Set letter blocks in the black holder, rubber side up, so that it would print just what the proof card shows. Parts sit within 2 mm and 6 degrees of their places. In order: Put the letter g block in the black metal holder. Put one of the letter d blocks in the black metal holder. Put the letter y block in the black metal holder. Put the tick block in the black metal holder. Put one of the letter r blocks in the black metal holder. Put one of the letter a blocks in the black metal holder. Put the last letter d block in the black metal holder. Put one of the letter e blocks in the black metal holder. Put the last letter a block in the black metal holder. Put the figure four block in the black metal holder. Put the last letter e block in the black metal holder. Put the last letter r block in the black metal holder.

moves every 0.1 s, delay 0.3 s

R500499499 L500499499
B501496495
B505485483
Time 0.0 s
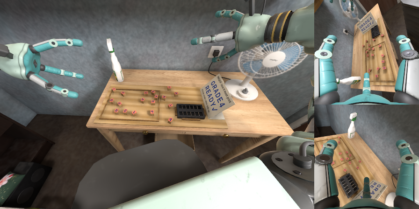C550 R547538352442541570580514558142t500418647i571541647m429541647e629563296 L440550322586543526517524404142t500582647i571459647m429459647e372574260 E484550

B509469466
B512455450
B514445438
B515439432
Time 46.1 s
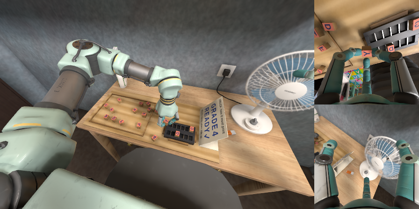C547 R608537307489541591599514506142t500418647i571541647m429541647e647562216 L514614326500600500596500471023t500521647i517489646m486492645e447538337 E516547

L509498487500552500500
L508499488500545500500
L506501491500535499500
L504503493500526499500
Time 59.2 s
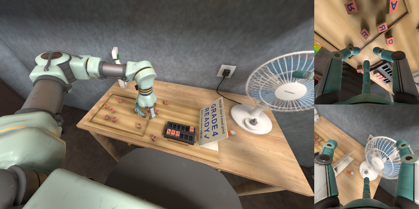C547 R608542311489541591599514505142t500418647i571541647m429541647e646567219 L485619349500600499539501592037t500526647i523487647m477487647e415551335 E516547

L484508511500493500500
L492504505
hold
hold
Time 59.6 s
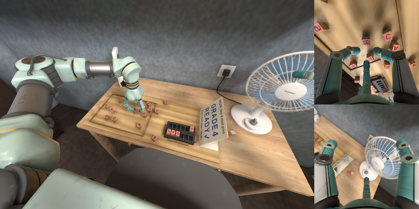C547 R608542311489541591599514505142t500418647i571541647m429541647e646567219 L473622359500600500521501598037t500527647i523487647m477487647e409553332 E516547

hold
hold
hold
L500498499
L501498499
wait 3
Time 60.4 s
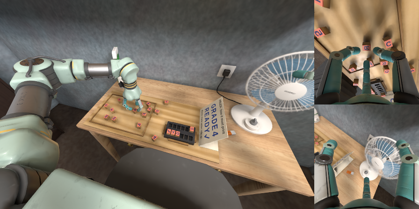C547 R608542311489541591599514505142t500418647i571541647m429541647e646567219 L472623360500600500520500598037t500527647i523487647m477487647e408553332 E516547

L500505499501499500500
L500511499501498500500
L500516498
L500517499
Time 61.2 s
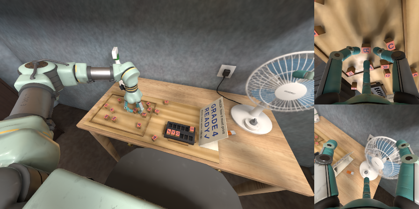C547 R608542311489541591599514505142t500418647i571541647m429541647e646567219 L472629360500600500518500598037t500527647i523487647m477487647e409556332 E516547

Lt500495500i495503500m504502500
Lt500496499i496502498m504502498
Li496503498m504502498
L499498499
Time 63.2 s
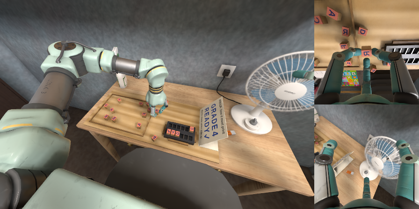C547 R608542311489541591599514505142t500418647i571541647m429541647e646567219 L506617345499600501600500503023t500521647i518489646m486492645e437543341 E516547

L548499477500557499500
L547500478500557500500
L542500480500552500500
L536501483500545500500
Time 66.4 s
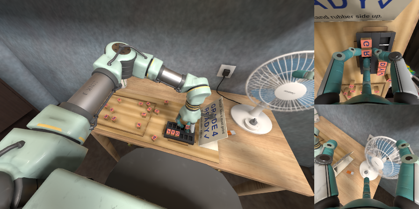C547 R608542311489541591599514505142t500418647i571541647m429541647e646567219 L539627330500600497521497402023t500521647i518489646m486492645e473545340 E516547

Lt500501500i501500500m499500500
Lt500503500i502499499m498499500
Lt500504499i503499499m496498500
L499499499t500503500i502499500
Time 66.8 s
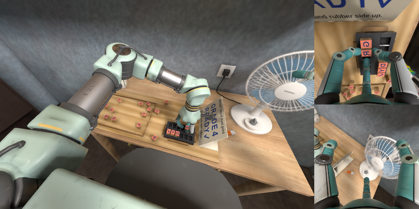C547 R608542311489541591599514505142t500418647i571541647m429541647e646567219 L539628330500600497521497402024t500521647i519488647m486492645e473546340 E516547

Lm496498500
Lm497498501
Lm497498501
hold
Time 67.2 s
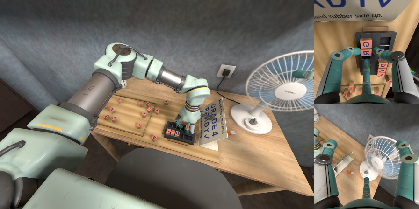C547 R608542311489541591599514505142t500418647i571541647m429541647e646567219 L539628330500600497521497402031t500525647i521487646m482490645e473546340 E516547

Lm498499501
L499495500
L498490501500499500500
L496483506500494500500
L493480512500486500500
L489480521501476500500
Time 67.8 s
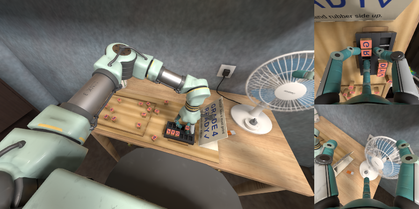C547 R608542311489541591599514505142t500418647i571541647m429541647e646567219 L539628330500600497521497402034t500525647i522487646m479488647e473545340 E516547

L484484530501466501500t500501499i501500500m498499500
L479488540501456501500
L476492548501448501500t500501500m499499500
L474494552501443501500
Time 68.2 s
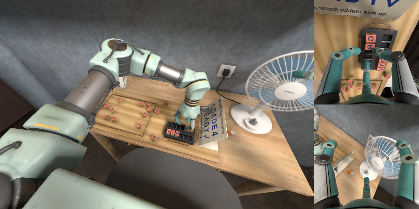C547 R608542311489541591599514505142t500418647i571541647m429541647e646567219 L537622334500600498538498408034t500525647i522487646m479488647e468542340 E516547

L473497554501441501500
L472499554502440501500
L473501553502441500500
L475502547502447500500
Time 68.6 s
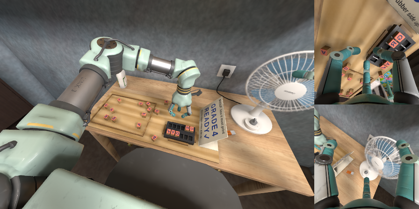C547 R608542311489541591599514505142t500418647i571541647m429541647e646567219 L529619351500600498584499446036t500526647i522487646m477487647e461543341 E516547

L479504540501455500500
L484507531501465500500
L488509523501474500500
L493507513501485500500
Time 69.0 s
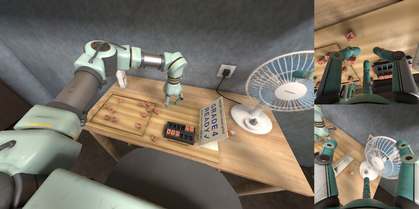C547 R608542311489541591599514505142t500418647i571541647m429541647e646567219 L521620368500600500599500510036t500526647i522487646m477487647e456546342 E516547

hold
hold
hold
L499504498500499500500
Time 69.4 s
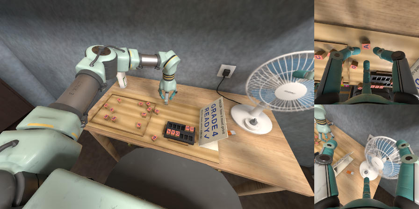C547 R608542311489541591599514505142t500418647i571541647m429541647e646567219 L517623376500600500592500539036t500526647i522487646m477487647e456549342 E516547

L500509498
L500515497
L500516498500499500500
L499514498
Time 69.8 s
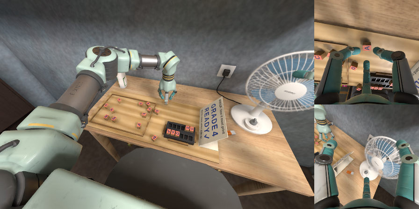C547 R608542311489541591599514505142t500418647i571541647m429541647e646567219 L517624376500600500592500540036t500526647i522487646m477487647e457549342 E516547

L499510499t500495500i497502500m504502500
L499505499t500494500i496502500m504503500
Lt500494500m504503500
Lt500496500i496502500m505503500
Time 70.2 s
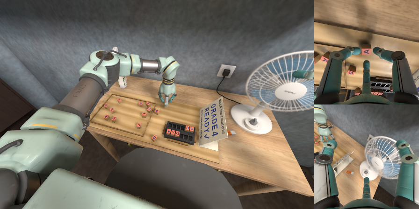C547 R608542311489541591599514505142t500418647i571541647m429541647e646567219 L517629376500600500591500541035t500525647i522487646m478487647e457553342 E516547

Lt500498499i499501499m502501499
Lt500497498i496503498m504502498
hold
L498494499t500495499i495504499m503502499
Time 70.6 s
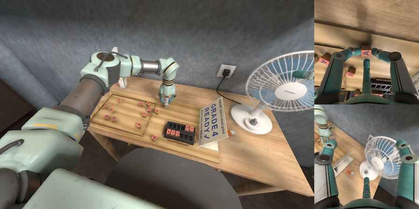C547 R608542311489541591599514505142t500418647i571541647m429541647e646567219 L517630376500600500591500541026t500521647i519488647m483490647e457553342 E516547

L499488498500501500500t500496499
L501478494501507500500
L504472487500514500500
L507474478500524500500
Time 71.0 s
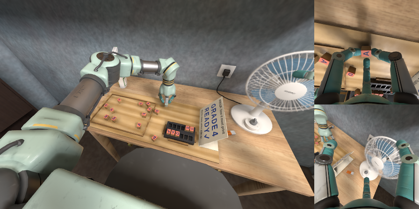C547 R608542311489541591599514505142t500418647i571541647m429541647e646567219 L517629376500600500591500541022t500520647i518488647m486492645e457552342 E516547

L509479469500533500500
L513486460500544500500
L516489453500552500500
L518492448499557500500i497505498
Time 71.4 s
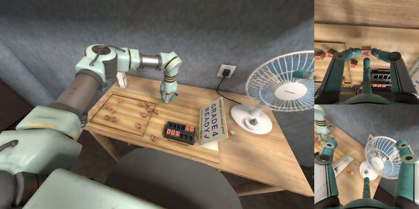C547 R608542311489541591599514505142t500418647i571541647m429541647e646567219 L520621370500600500598500518022t500520647i518488647m486492645e456546342 E516547

L518494447499559500500
L518495447499560499500
L518496448500559499500
L516498452500553499500
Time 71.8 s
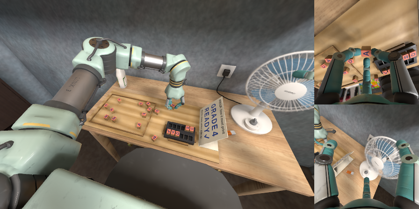C547 R608542311489541591599514505142t500418647i571541647m429541647e646567219 L526618353500600500590501456022t500520647i518488647m486492645e458541341 E516547

L513500459500545500500
L510503469499535500500e516501498
L507505477499526500500e514506499
L504510486499515500500
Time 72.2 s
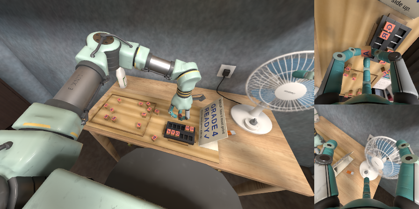C547 R608542311489541591599514505142t500418647i571541647m429541647e646567219 L531618337500600501545500411022t500520647i518488647m486492645e464538340 E516547

L501513493
L499514498
L499512499
L499507500
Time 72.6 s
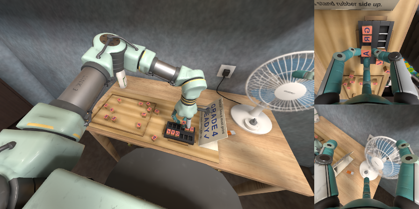C547 R608542311489541591599514505142t500418647i571541647m429541647e646567219 L534621331500600500523500403022t500520647i518488647m486492645e467540340 E516547

hold
hold
hold
L499499498502501500500
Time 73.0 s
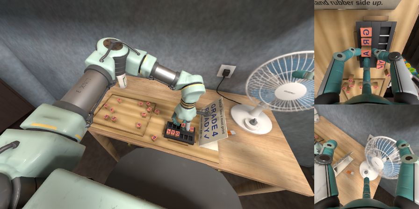C547 R608542311489541591599514505142t500418647i571541647m429541647e646567219 L534624331500600500523500403022t500520647i518488647m486492645e467542340 E516547

L499500498503502500500
L500502498
L499503499502501500500
L499504499
L499504499
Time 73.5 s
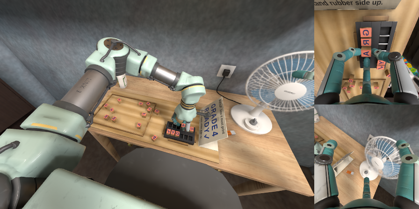C547 R608542311489541591599514505142t500418647i571541647m429541647e646567219 L534625331500600502522502402022t500520647i518488647m486492645e468542340 E516547

hold
hold
hold
hold
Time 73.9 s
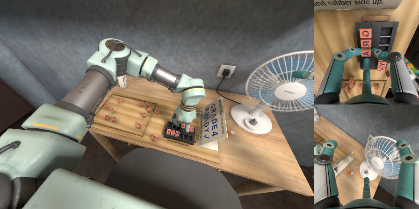C547 R608542311489541591599514505142t500418647i571541647m429541647e646567219 L534627331500600503521503402022t500520647i518488647m486492645e469543340 E516547

L499501500
L499503500t500498499i497504498
Lt500499500i499501500
L498501499t500501500i501500500m499500500
Lt500502500i502499500m498499500
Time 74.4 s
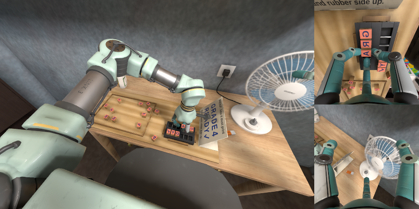C547 R608542311489541591599514505142t500418647i571541647m429541647e646567219 L534627331500600503521503402022t500520647i518488647m486492645e469544340 E516547

Lt500503500i503498500m496498500
Lt500503500i503498500
Lt500503500i502499500m496498501
Li501500500m496497501
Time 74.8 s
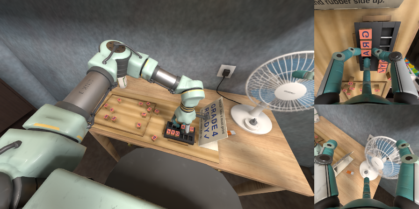C547 R608542311489541591599514505142t500418647i571541647m429541647e646567219 L534628331500600503521503402026t500522647i520487647m485492645e469544340 E516547

hold
Li500501500m497498501
L499498499
L499494499
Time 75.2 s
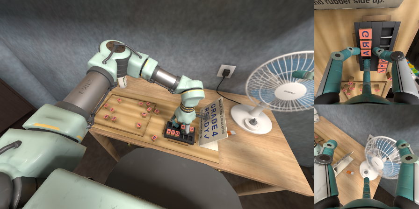C547 R608542311489541591599514505142t500418647i571541647m429541647e646567219 L534628331500600503521503402033t500525647i522486647m480489646e469544340 E516547

L498490500500499500500
L494484504500495499500
L488481509500488499500
L479482515500479499500
L471485521499471499500t500501500i501500500m498499501
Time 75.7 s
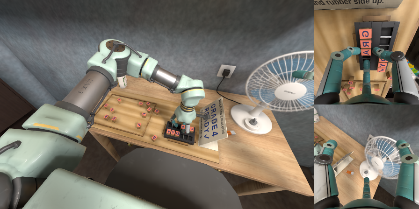C547 R608542311489541591599514505142t500418647i571541647m429541647e646567219 L534626331500600503522503402034t500525647i522487647m479488646e468542340 E516547

L462490528499462499500
L456494534499455499500m498499500
L452497537499451500500
L451500537499450500500
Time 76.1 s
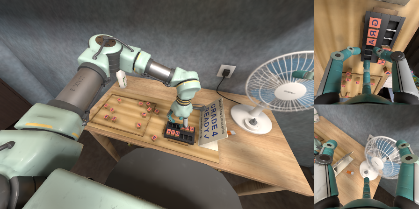C547 R608542311489541591599514505142t500418647i571541647m429541647e646567219 L527621337501600502545502411035t500525647i522487647m478488647e457540341 E516547

L455501534499455500500
L462503529499461500500
L471506522500470500500
L478508516500478500500
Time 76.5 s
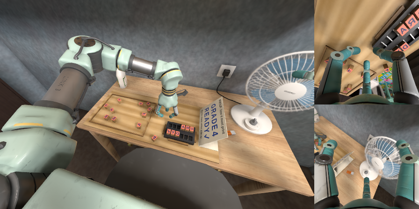C547 R608542311489541591599514505142t500418647i571541647m429541647e646567219 L511620349500600501586500449036t500526647i523487647m477487646e442542341 E516547

L486506509500487500500
L493503504
hold
hold
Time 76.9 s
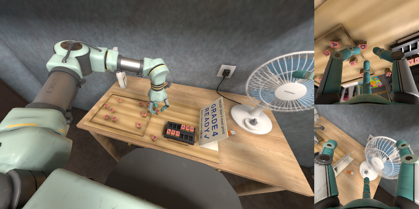C547 R608542311489541591599514505142t500418647i571541647m429541647e646567219 L502622357500600500598500482037t500526647i523487647m477487646e435545341 E516547

hold
L499504498500499500500
L500509498500498500500
L500515498
L500516499
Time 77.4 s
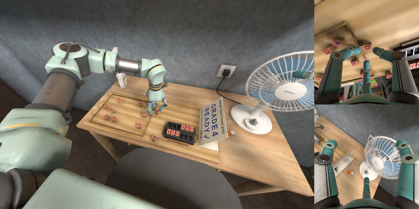C547 R608542311489541591599514505142t500418647i571541647m429541647e646567219 L501623357500600500599500485037t500526647i523487647m477487646e435545341 E516547

L499514499
L499510499t500495499i495503499m503502500
L499506499t500494499m504502500
Lt500494500i495503500m504502500
